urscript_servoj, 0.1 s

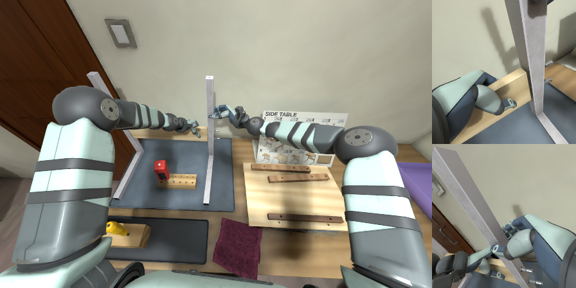R joints 109 16 42 77 -26 5 19, 662 90 314, -2 97 -23, 100 2 1, 24, tips 13 20 105, 17 56 106, 2 56 105, -11 56 103. L joints 125 9 4 84 -17 -2 9, 664 154 183, 2 -46 -89, -100 -3 0, 9, tips 12 -22 105, 18 -44 105, 3 -44 105, -11 -44 102. Torso joints 707. Base. Head 6 48. Camera 159 27 698, 65 6 -76, 10 -100 1
servoj([1.9064, 0.2737, 0.7305, 1.3483, -0.4622, 0.0789, 0.3295]) # right
rq_move(180) # right
set_thumb([0.013, 0.020, 0.105]) # right
set_index([0.017, 0.056, 0.106]) # right
set_middle([0.002, 0.056, 0.105]) # right
set_ring([-0.011, 0.056, 0.103]) # right
servoj([2.1804, 0.1647, 0.0710, 1.4684, -0.2908, -0.0378, 0.1550]) # left
rq_move(226) # left
set_thumb([0.012, -0.022, 0.105]) # left
set_index([0.018, -0.044, 0.105]) # left
set_middle([0.003, -0.044, 0.105]) # left
set_ring([-0.011, -0.044, 0.102]) # left
set_torso([0.707])
set_base([0.000, 0.000, 0.0000])
set_head([0.0968, 0.8346])

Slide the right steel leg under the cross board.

servoj([1.9064, 0.2735, 0.7309, 1.3493, -0.4598, 0.0786, 0.3315]) # right
rq_move(179) # right
set_thumb([0.013, 0.020, 0.104]) # right
set_index([0.017, 0.057, 0.106]) # right
set_middle([0.002, 0.057, 0.105]) # right
set_ring([-0.011, 0.057, 0.103]) # right
servoj([2.1816, 0.1664, 0.0725, 1.4703, -0.2898, -0.0375, 0.1606]) # left
rq_move(255) # left
set_thumb([0.019, -0.071, 0.073]) # left
set_index([0.016, -0.022, 0.092]) # left
set_middle([0.005, -0.021, 0.087]) # left
set_ring([-0.009, -0.036, 0.098]) # left
set_base([0.000, 0.000, -0.0001])
